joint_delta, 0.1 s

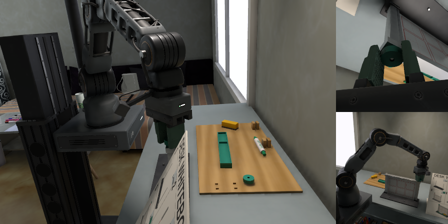R joints 52 32 85 0 63 -96, 375 -404 210, 0 0 -100, -70 71 0, 29. Torso joints 526. Base. Camera 444 -902 446, -13 94 -33, 99 11 -9

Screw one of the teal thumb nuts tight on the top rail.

R500500500500500544471 B500500500
